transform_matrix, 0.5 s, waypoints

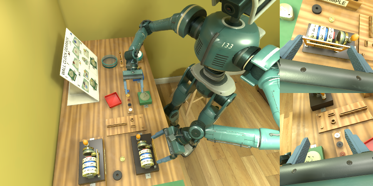R 456 -172 117, 40 72 -58, 87 -49 -1, 80. L 569 163 130, 62 -33 -71, -45 -89 1, 102. Base. Camera 820 343 912, -38 -48 -79, -80 60 2
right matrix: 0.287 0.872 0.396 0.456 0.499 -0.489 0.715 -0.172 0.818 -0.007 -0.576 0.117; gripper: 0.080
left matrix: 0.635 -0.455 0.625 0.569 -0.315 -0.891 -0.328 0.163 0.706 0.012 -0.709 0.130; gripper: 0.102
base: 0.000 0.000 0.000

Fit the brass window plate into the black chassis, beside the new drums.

left matrix: 0.631 -0.440 0.639 0.573 -0.304 -0.898 -0.317 0.163 0.714 0.006 -0.701 0.108; gripper: 0.096
